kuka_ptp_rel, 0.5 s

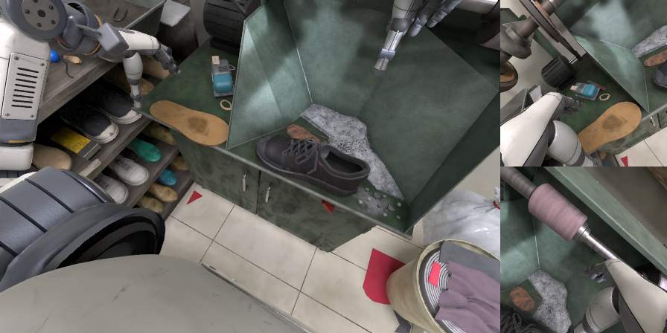R joints 105 17 -75 89 -111 97 -112, 493 4 304, 0 0 -100, 100 0 0, 96, tips 15 -12 123, 21 106 124, 4 106 125, -13 107 122, -28 104 102. L joints -15 57 50 124 71 -95 8, 341 385 184, 1 -1 -100, -100 1 -1, 96, tips 15 12 123, 21 -106 124, 4 -106 125, -13 -107 122, -28 -104 102. Torso joints 496. Camera 98 32 511, 44 24 -87, 48 -88 0

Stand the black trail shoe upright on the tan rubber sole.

R: PTP_REL {A1 1.34, A2 1.30, A3 1.14, A4 -0.32, A5 1.62, A6 1.00, A7 -2.12}
L: PTP_REL {A1 7.39, A2 4.00, A3 -28.03, A4 11.92, A5 -12.60, A6 11.42, A7 23.67}
